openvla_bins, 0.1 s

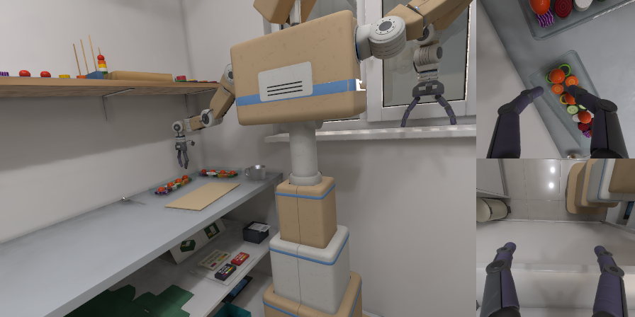R 696 -134 928, 11 98 18, -80 -2 59, 126, tips 0 -74 146, 0 74 147. L -328 42 1517, 5 96 26, 62 17 -77, 39, tips 0 28 146, 0 -27 146. Base. Camera 381, -12 -98 -18

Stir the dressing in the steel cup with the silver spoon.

128 128 128 128 128 128 255 128 128 128 128 128 128 128 128 128 128 128 128 157 128 139 129 128 115 129 128 128 128
